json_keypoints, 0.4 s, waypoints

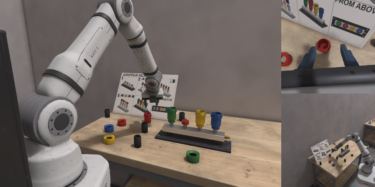R 685 -228 127, 66 9 -75, 15 -99 1, 54. Camera -354 -274 432, 97 10 -23, 10 -100 -2
{"arm": {"points": [605.9, -239.3, 216.7, 679.1, -191.5, 126.4, 690.0, -265.1, 127.0]}}

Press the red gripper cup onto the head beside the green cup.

{"arm": {"points": [622.8, -217.7, 175.6, 696.4, -172.1, 84.6, 705.4, -246.1, 85.3]}}
